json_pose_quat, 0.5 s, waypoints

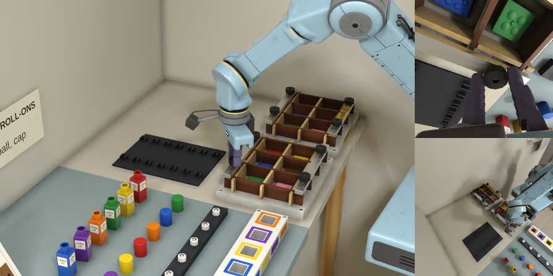R 513 188 80, -1 1 -100, -73 69 1, 25. Camera -123 1366 855, 45 -75 -48, -86 -52 1
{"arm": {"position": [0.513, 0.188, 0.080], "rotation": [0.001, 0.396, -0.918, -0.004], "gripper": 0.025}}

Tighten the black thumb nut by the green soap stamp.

{"arm": {"position": [0.503, 0.185, 0.076], "rotation": [0.000, -0.078, -0.997, -0.002], "gripper": 0.000}}
